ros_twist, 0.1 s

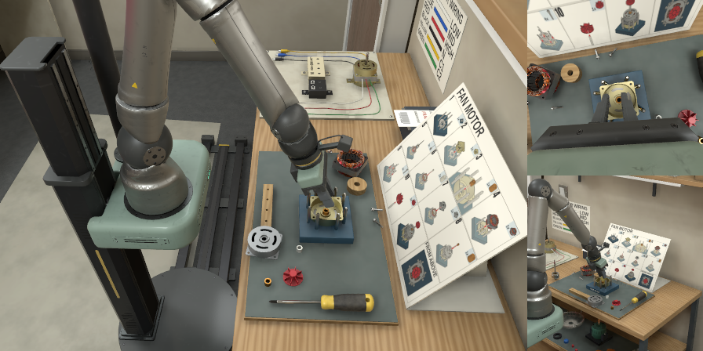R 443 -44 89, 42 -2 -91, -9 -100 -2, 21. Base. Camera 342 -717 802, -5 72 -69, 100 5 -2

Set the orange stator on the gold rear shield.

twist: {linear: {x: 0.067, y: 0.188, z: 0.056}, angular: {x: -0.05, y: 0.14, z: 1.30}}
gripper: {position: 0.021}
cmd_vel: {linear: {x: 0.000, y: 0.000}, angular: {z: 0.00}}
